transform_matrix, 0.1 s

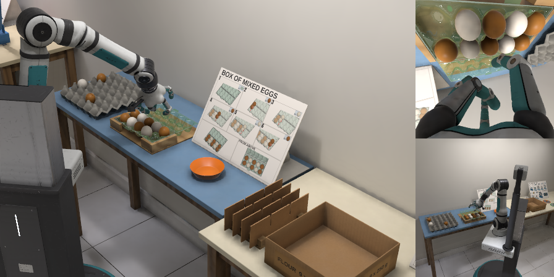R 446 -309 113, 53 -2 -85, 85 -3 53, 104, tips 0 28 100, 33 -11 147, 45 61 146, -45 61 146, -33 -11 147. Base. Camera -1527 -776 1137, 86 12 -50, 14 -99 0
matrix: 0.035 0.850 0.526 0.446 0.999 -0.028 -0.021 -0.309 -0.003 0.527 -0.850 0.113; gripper: 0.104; thumb: 0.000 0.028 0.100; index: 0.033 -0.011 0.147; middle: 0.045 0.061 0.146; ring: -0.045 0.061 0.146; little: -0.033 -0.011 0.147
base: 0.000 0.000 0.000

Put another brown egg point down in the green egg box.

matrix: 0.104 0.844 0.527 0.488 0.995 -0.087 -0.058 -0.275 -0.003 0.530 -0.848 0.114; gripper: 0.103; middle: 0.044 0.062 0.146; ring: -0.044 0.062 0.146
